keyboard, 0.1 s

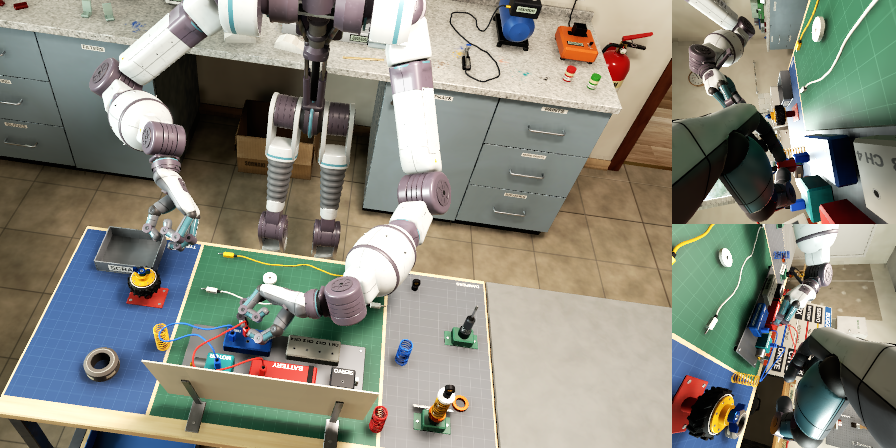R -300 1108 888, -40 55 -73, 86 -3 -50, 12, tips 24 35 133, 26 81 135, 9 55 93. L -95 1196 723, -70 50 -51, 63 9 -77, 2, tips 25 -41 133, 27 -71 135, 9 -55 79. Base. Camera 1293, 7 74 66, 100 -10 0

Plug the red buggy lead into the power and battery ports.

R> a20 r4 w13 i1 L> f2 x2
